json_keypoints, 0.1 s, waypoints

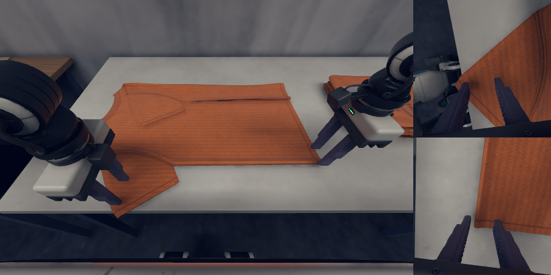R 384 -307 39, 0 0 -100, 100 0 0, 41. L 286 204 39, 0 0 -100, 100 0 0, 45. Base. Head 0 52. Camera 145 0 409, 62 0 -78, 0 -100 0
{"right": {"points": [383.7, -306.2, 159.5, 353.8, -306.5, 39.4, 414.4, -306.5, 39.5]}, "left": {"points": [286.3, 204.3, 158.6, 318.8, 204.4, 38.6, 254.1, 204.3, 38.6]}, "base": [0.0, 0.0, 0.000], "head": [0.002, 0.902]}

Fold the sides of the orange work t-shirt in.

{"right": {"points": [381.7, -306.9, 145.9, 352.0, -307.2, 25.8, 411.9, -307.2, 25.9]}, "left": {"points": [285.0, 204.6, 145.2, 317.6, 204.5, 25.3, 252.8, 204.4, 25.1]}, "base": [-0.2, 0.0, 0.000], "head": [-0.013, 0.902]}
